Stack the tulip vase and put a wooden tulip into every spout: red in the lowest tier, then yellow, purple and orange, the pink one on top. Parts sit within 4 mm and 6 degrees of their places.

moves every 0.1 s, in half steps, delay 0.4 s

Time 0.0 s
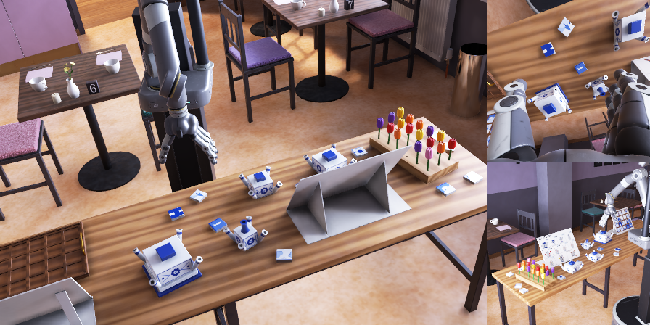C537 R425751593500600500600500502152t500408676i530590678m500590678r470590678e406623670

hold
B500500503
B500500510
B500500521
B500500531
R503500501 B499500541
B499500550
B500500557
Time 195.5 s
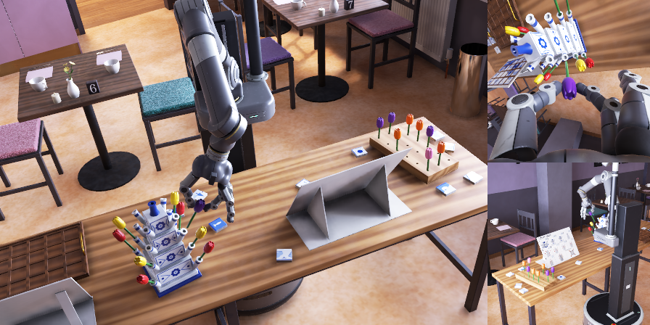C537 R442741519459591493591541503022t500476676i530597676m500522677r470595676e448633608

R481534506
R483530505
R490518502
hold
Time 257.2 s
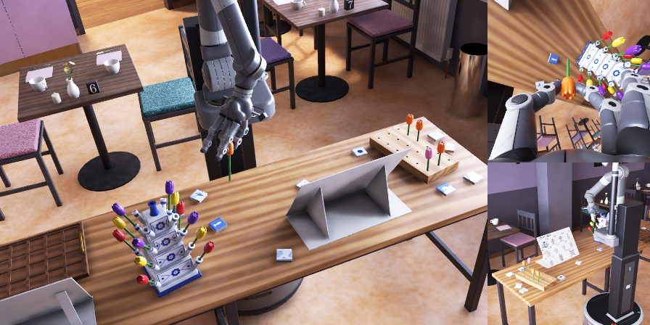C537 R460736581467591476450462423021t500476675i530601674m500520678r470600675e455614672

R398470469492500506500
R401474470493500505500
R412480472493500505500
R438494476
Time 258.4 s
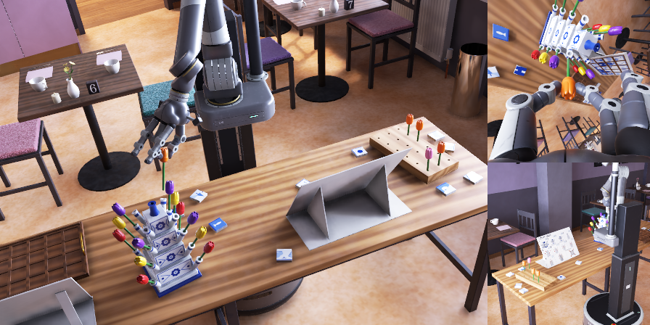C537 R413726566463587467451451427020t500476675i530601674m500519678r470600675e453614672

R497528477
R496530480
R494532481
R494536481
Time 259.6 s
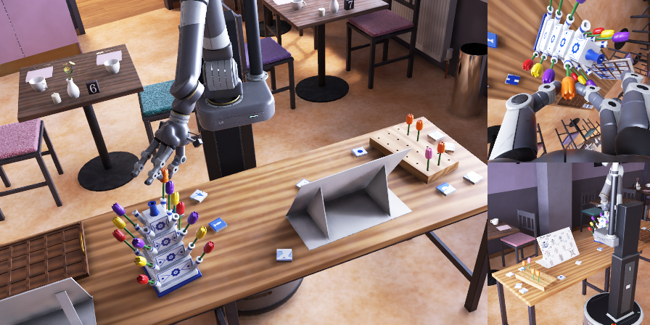C537 R411739556462586465452449428021t500476675i530601674m500520678r470600675e453615653

Rt500499500i500501500m500501500
Rt500498500i500501500m500502500
R500500500t500497500m500503500
R500494504t500496500m500503500
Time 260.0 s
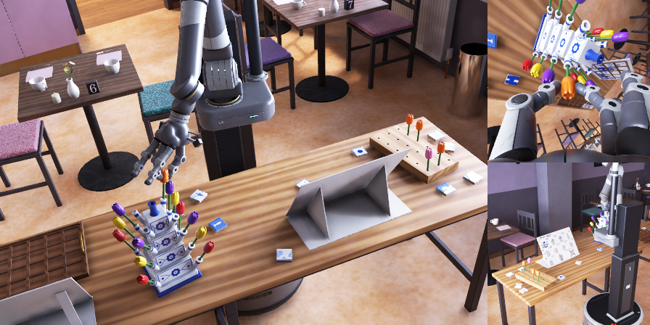C537 R411739557462586465452449429022t500475676i530600674m500521678r470600675e453615653

R504474514t500489500i500511493m500511500r500512493
R507458523i500512492r500514491
R513456525t500494500i500512492r500513491
R522464521i500512491r500510492
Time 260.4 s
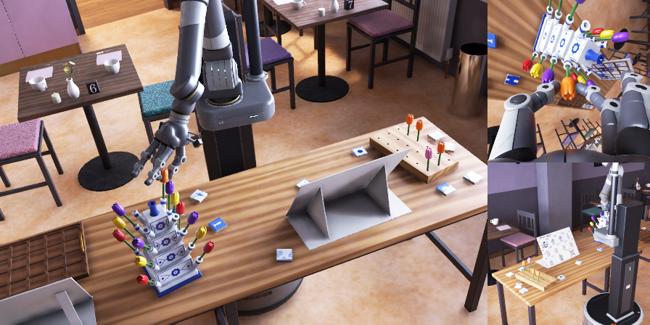C537 R411739556462586465452449429028t500473676i530601674m500523678r470600675e453615653

R549476514i500512490r500512490
R578486511i500510492r500510492
R596492512
R595498514
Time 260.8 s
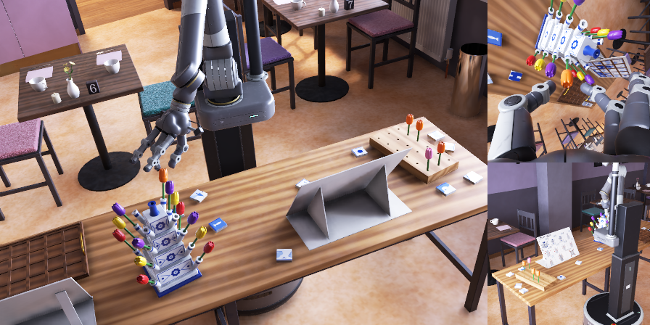C537 R413732561462585464452449429046t500464676i530612667m500533678r470612667e453614663

R560500509r500501499
hold
hold
hold
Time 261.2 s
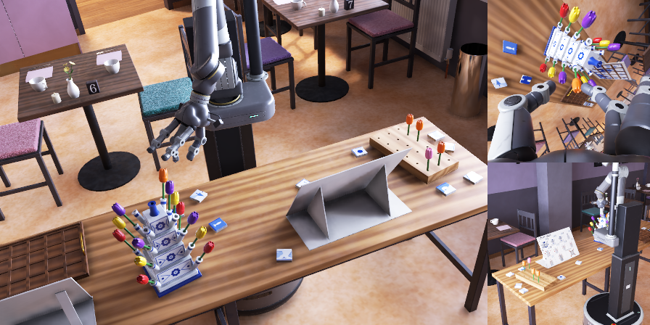C537 R431728564462585464452449429047t500464676i530625657m500534678r470624658e454614670

hold
hold
R544500512501496502500
R590500523502492504500
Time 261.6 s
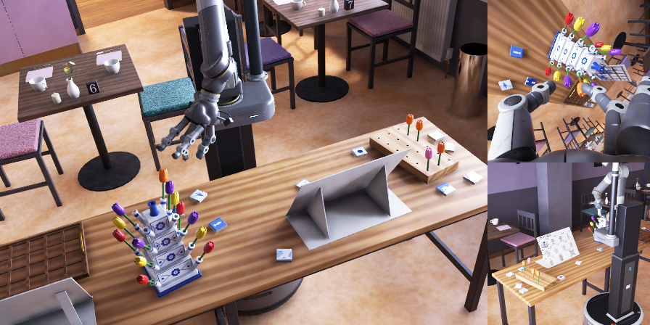C537 R435728565462585465452449429047t500464676i530625657m500534678r470624657e454614671

R608502530500484506500
R605504534501478508500
R601506538501474508500
R599508541503474507500
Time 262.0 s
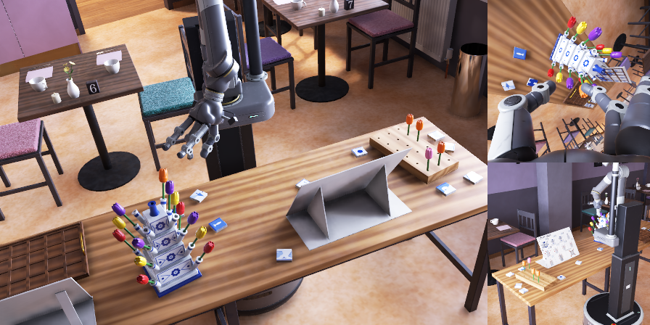C537 R439728566462585464453449428047t500464676i530625657m500534678r470624657e454614672

R600510542504472509500
R598510543504470509500
R598512548502470510500
R597512550502470510500
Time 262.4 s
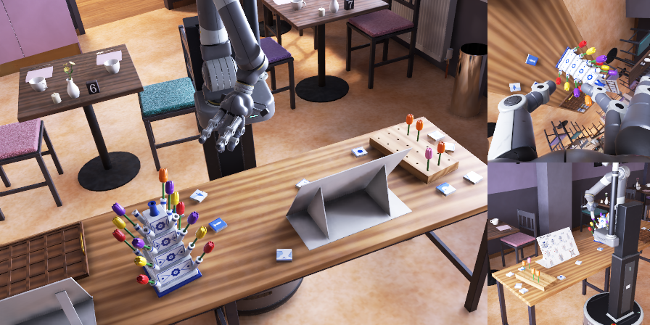C537 R465729574463583458470446421047t500464676i530625657m500534678r470624657e455615675

R595514551505468511500
R593516552505468511500
R592516555505468511500
R593516556504466509500
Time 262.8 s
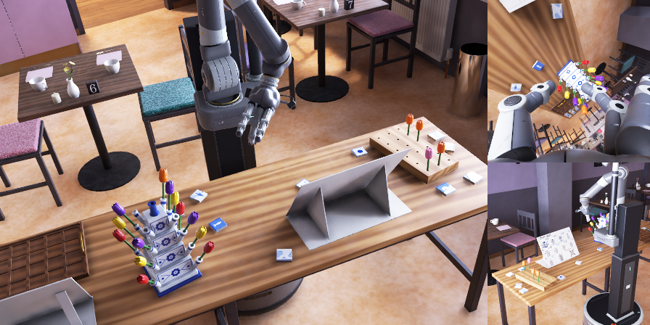C537 R486731584466580451492446416047t500464676i530625657m500534678r470624657e456615674

R591518557502466510500
R587520557503466512500
R589520556503466512500
R589520558503466512500
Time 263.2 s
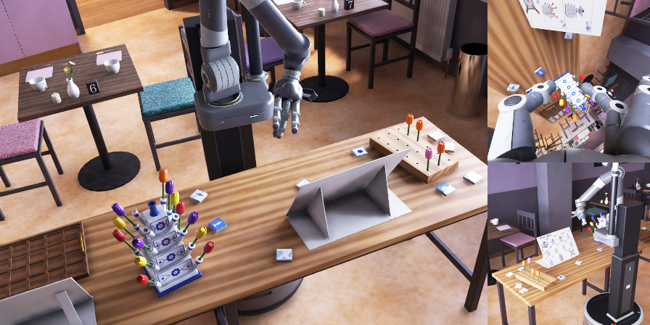C537 R507734595471579445518448416047t500464676i530625657m500534678r470624657e460614667

R588522559503466512500
R586522559503466512500
R586524559503464512500
R585524558503464512500
